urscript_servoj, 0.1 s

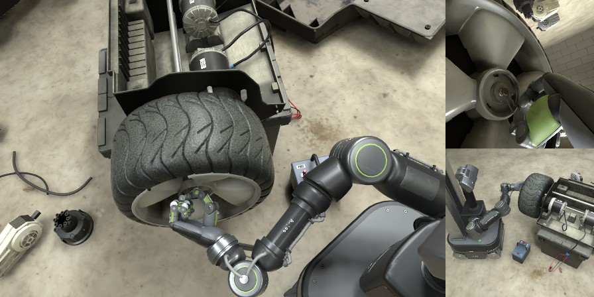R joints 116 -20 83 83 -152 -96 -13, 466 232 442, 82 -52 26, 58 74 -34, 2, tips 18 36 98, 23 59 95, 7 50 66, -12 47 59, -26 45 54. Torso joints 32. Camera 172 295 1119, 42 -23 -88, -63 -77 -10
servoj([2.0229, -0.3466, 1.4472, 1.4479, -2.6499, -1.6835, -0.2336])
rq_move(249)
set_thumb([0.018, 0.036, 0.098])
set_index([0.023, 0.059, 0.095])
set_middle([0.007, 0.050, 0.066])
set_ring([-0.012, 0.047, 0.059])
set_little([-0.026, 0.045, 0.054])
set_torso([0.032])

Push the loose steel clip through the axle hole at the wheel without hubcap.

servoj([2.0258, -0.3463, 1.4495, 1.4460, -2.6465, -1.6820, -0.2364])
rq_move(255)
set_thumb([0.019, 0.041, 0.095])
set_index([0.023, 0.056, 0.094])
